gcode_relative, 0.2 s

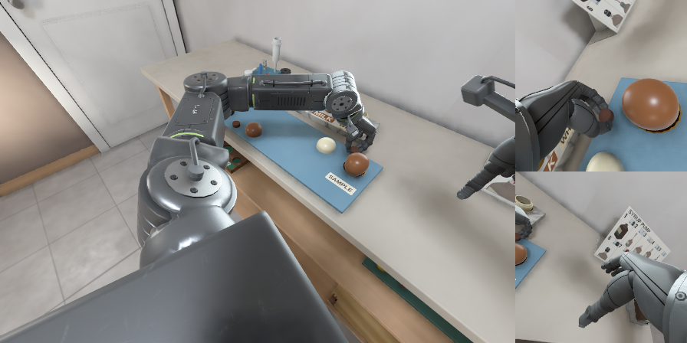R 468 74 206, 0 0 -100, 100 0 0, 81, tips 13 -10 103, 18 89 104, 3 90 105, -11 90 102, -24 88 86. L 539 317 31, 0 0 -100, -96 29 0, 19, tips 13 -24 104, 20 -56 105, 5 -56 104, -8 -34 52, -18 -33 48. Base. Camera 89 70 444, 30 56 -77, 88 -47 0

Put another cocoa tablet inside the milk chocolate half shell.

T2 G91 G1 X0.5 Y-0.1 Z28.1 A-0.1 B0.1 C2.0 S4.3
T2 M100 (ring) 0.1 -1.0 -0.4
T2 M100 (little) -0.3 -1.0 -2.0
